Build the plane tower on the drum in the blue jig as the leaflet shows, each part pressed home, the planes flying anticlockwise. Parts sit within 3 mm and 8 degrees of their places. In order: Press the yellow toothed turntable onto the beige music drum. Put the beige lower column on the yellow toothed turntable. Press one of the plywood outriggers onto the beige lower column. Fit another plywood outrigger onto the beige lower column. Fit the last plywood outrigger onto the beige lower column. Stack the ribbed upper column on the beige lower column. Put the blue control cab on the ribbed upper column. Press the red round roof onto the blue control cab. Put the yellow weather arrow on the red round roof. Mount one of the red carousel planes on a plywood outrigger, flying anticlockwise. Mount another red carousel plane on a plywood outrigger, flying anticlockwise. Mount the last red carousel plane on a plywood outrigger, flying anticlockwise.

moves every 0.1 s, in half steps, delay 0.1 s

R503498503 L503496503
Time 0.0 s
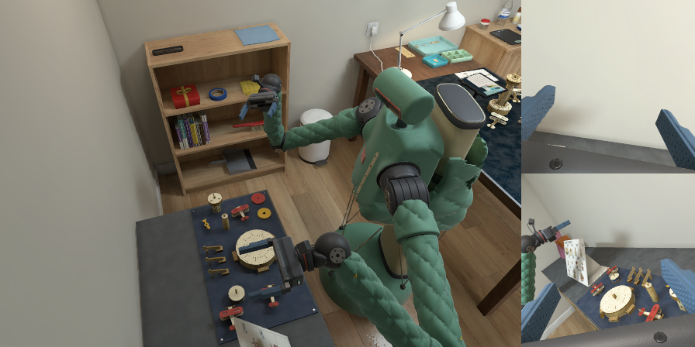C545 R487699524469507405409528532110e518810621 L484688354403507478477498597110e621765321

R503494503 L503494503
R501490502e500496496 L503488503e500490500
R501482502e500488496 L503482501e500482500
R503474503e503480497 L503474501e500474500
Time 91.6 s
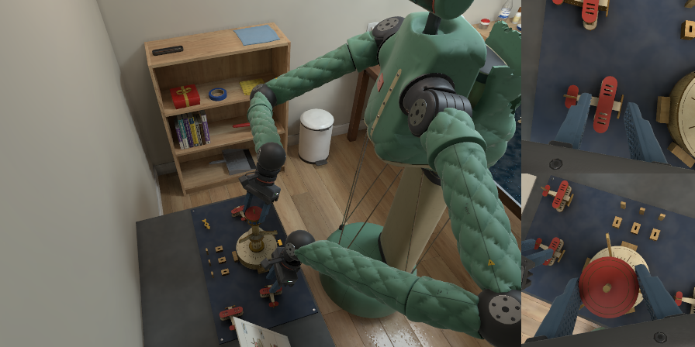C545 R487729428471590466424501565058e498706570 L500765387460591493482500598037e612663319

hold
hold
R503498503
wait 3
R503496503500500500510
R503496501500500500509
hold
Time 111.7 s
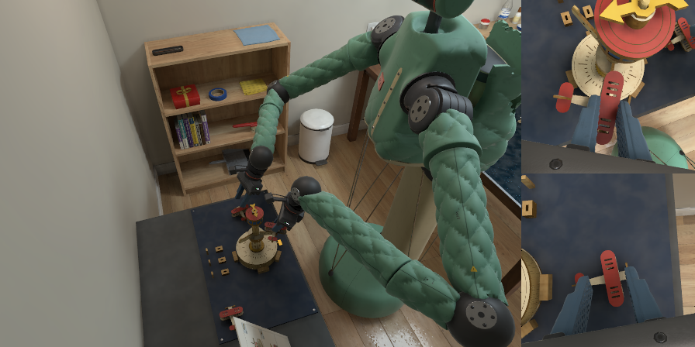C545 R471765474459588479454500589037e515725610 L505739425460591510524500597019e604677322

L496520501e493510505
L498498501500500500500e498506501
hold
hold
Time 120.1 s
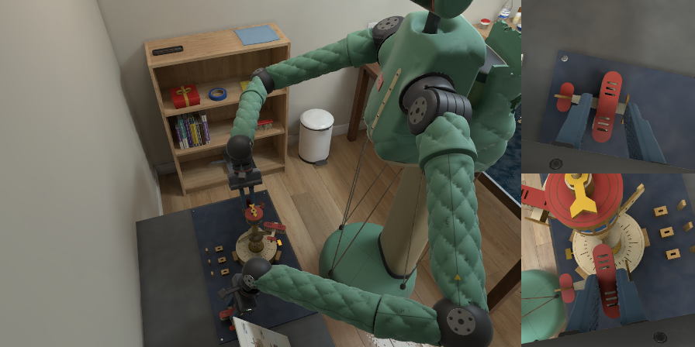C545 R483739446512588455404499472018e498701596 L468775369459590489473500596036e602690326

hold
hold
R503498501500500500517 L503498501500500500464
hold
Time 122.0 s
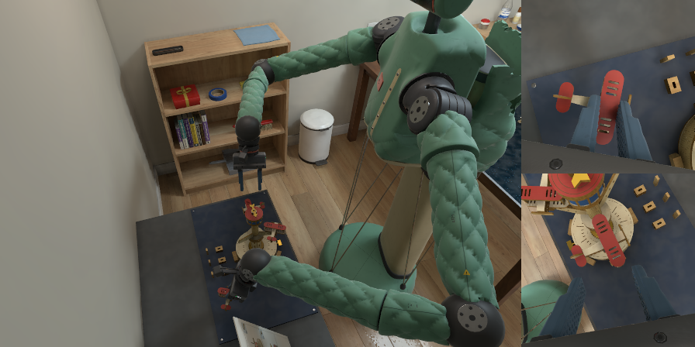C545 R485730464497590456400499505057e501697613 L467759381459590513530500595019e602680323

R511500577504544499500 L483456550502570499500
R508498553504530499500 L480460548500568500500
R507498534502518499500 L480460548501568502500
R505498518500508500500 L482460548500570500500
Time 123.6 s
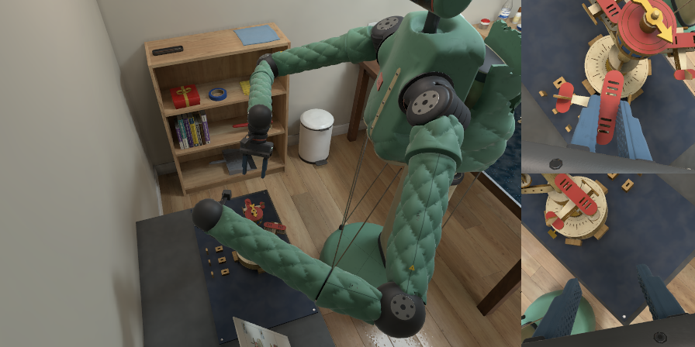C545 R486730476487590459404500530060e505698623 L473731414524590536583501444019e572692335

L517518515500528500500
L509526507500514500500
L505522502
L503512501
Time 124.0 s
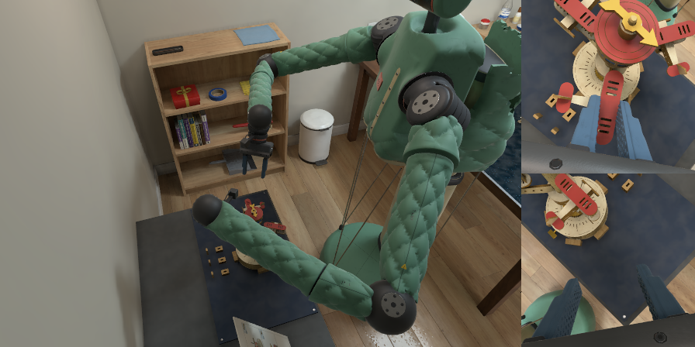C545 R486730476487590459404500530060e505698623 L475734417530590531572500430019e569694337

hold
L501496504
hold
hold
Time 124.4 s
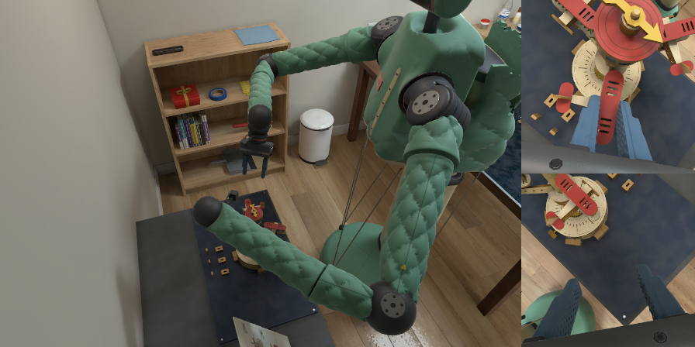C545 R486730476487590459404500530060e505698623 L475736417530590531572500430019e569695338

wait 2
L501500502
L501504502
L501506504500502500500
L503508503
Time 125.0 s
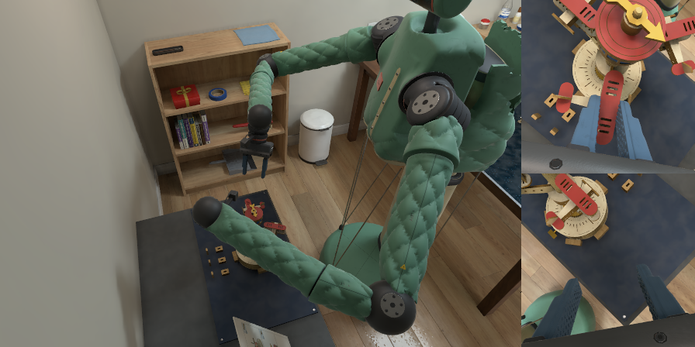C545 R486730476487590459404500530060e505698623 L475736417530590531572500430019e569695338

L503508501
L503508501
L503508503
L503506503
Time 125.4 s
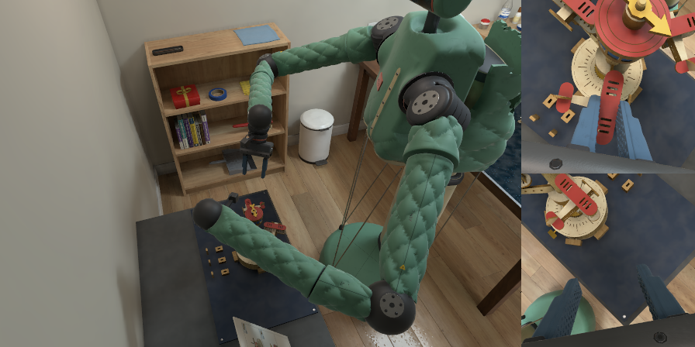C545 R486730476487590459404500530060e505698623 L475739417531590531571500430019e569696338

L503508503
L503512503
L504516505498500501500
L506518504
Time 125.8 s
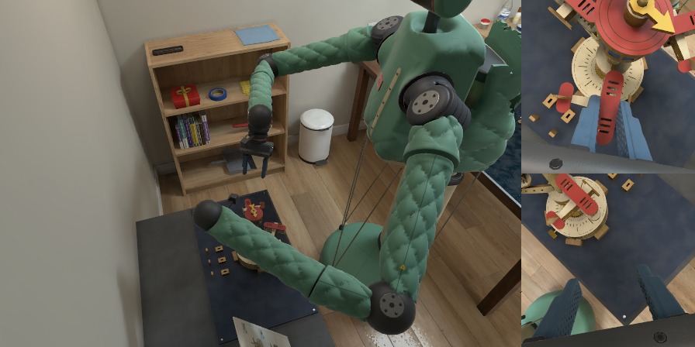C545 R486730476487590459404500530060e505698623 L475739417531590531571500430019e569696338

L507522506
L507522506
L503496503
hold
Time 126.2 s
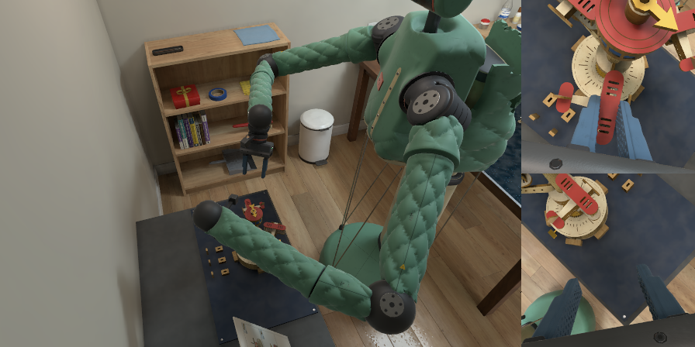C545 R486730476487590459404500530060e505698623 L474740417530590531571500430019e569697338

L503498503
hold
hold
hold
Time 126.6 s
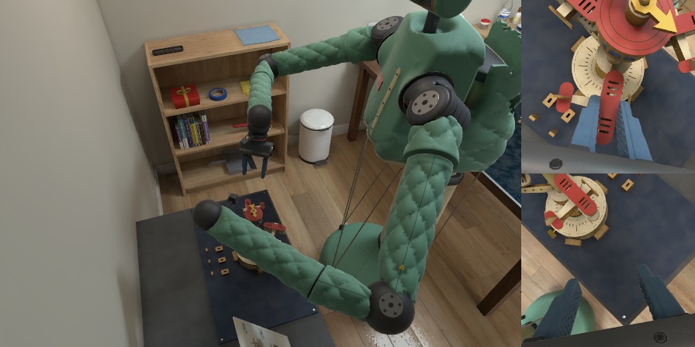C545 R486730476487590459404500530060e505698623 L475740417531590531571500430019e569696338

L503496503
hold
hold
hold
L503496501500500500517
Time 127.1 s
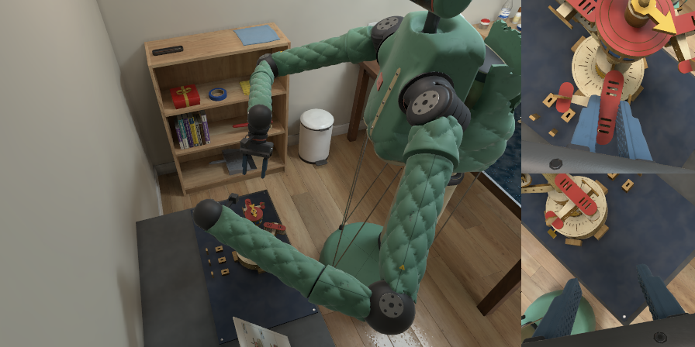C545 R486730476487590459404500530060e505698623 L475739417530590531571500430019e569696338

hold
hold
hold
hold
L501492504500498500500
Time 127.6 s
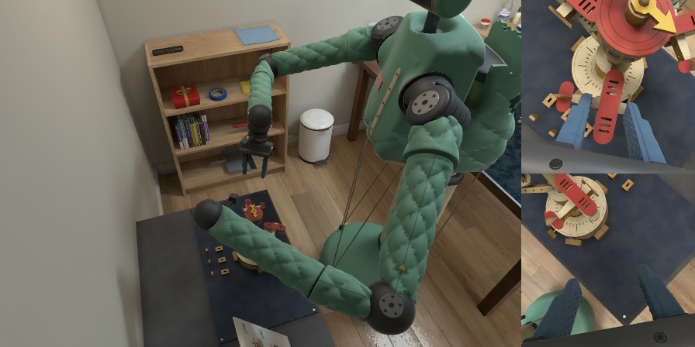C545 R486730476487590459404500530060e505698623 L475739417530590531571500430036e569696338

L502484506500494500505
L497466508500486500500
L490448508500476500507
L483430511500462500500
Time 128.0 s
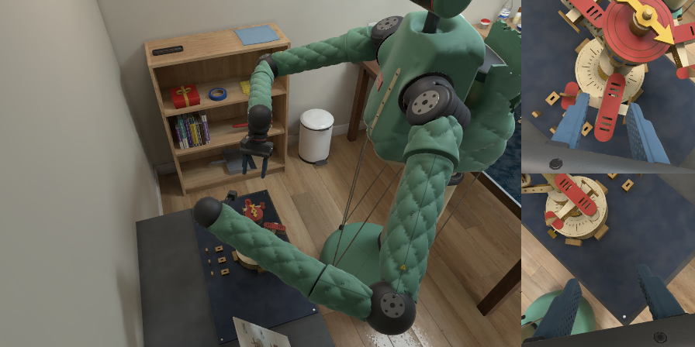C545 R486730476487590459404500530060e505698623 L474735418528590533576500435048e569695338

L477422513500450500508
L472416515500444500500
L472414515500442500507
L471412513498440501500
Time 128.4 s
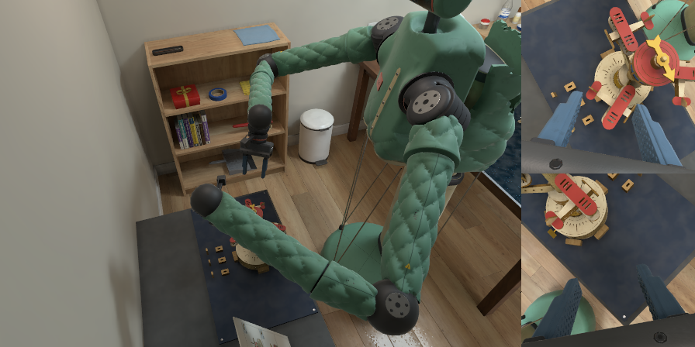C545 R486730476487590459404500530060e505698623 L469719420515590540594499465063e569691336

L470416512499440503506
L473424513501446502500
L478436511500454500500
L486452508500468500500
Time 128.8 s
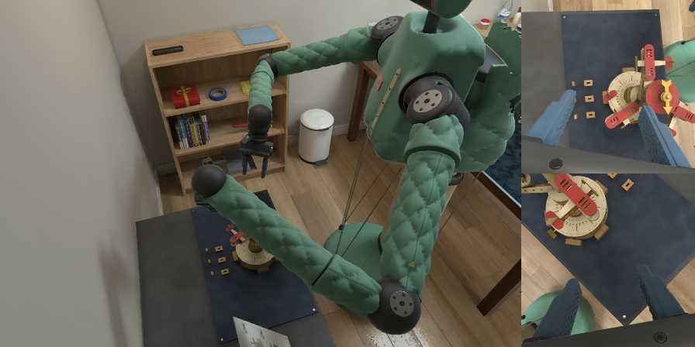C545 R486730476487590459404500530060e505698623 L462704422498591542600500505069e568687335

L491468505500480500500
L497484503500490500500
hold
hold
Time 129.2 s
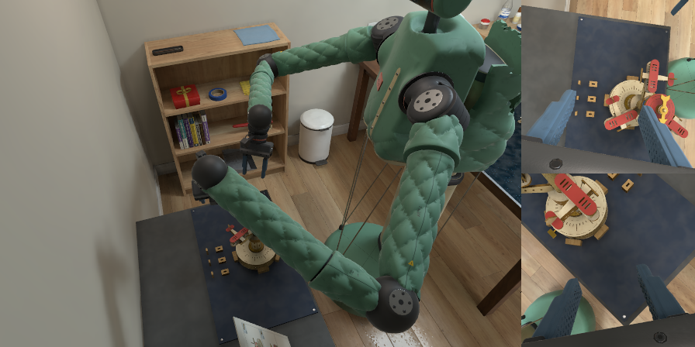C545 R486730476487590459404500530060e505698623 L460698423493591542598499519069e567685335

hold
hold
hold
hold
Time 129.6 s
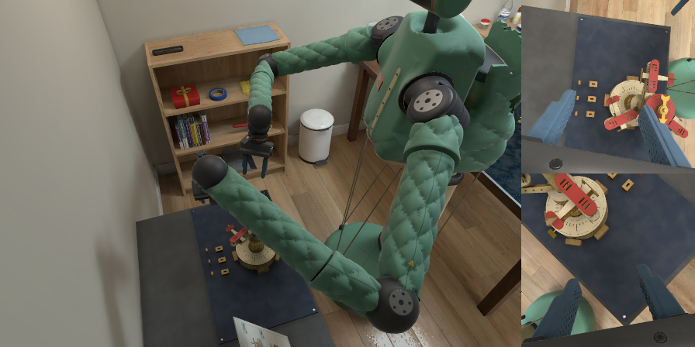C545 R486730476487590459404500530060e505698623 L460698422493591542598500518069e567685335

hold
hold
hold
hold
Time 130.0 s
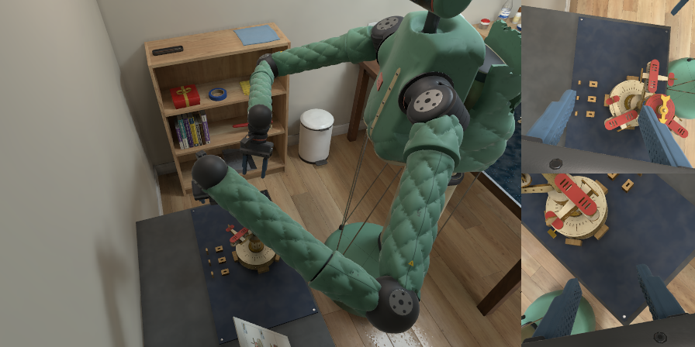C545 R486730476487590459404500530060e505698623 L460698422493591542598500518069e567685335

done
